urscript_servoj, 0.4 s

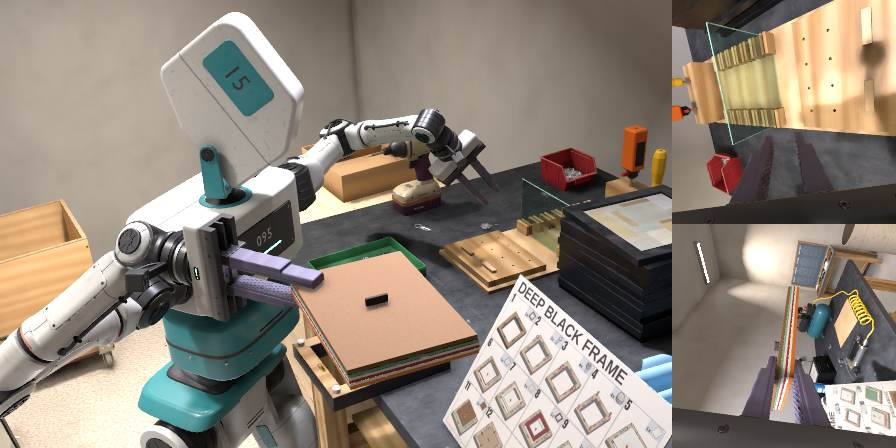R joints 150 84 -106 118 -117 53 -47, 529 -398 1398, 100 1 -2, -2 0 -100, 21. L joints 100 105 -81 121 63 -93 -25, 362 605 1061, 36 49 -80, -47 -64 -60, 30. Torso joints 359. Base. Camera 989 -1037 1872, -49 75 -45, 86 51 -8
servoj([2.6205, 1.4673, -1.8549, 2.0541, -2.0474, 0.9190, -0.8130]) # right
rq_move(213) # right
servoj([1.7480, 1.8279, -1.4191, 2.1112, 1.0948, -1.6148, -0.4445]) # left
rq_move(195) # left
set_torso([0.359])
set_base([0.000, 0.000, 0.0000])

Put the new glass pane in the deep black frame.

servoj([2.6186, 1.4700, -1.8556, 2.0581, -2.0584, 0.9121, -0.8066]) # right
rq_move(255) # right
servoj([1.7200, 1.7194, -1.4128, 1.6893, 1.3222, -1.6572, -0.7262]) # left
set_base([0.000, 0.000, -0.0003])
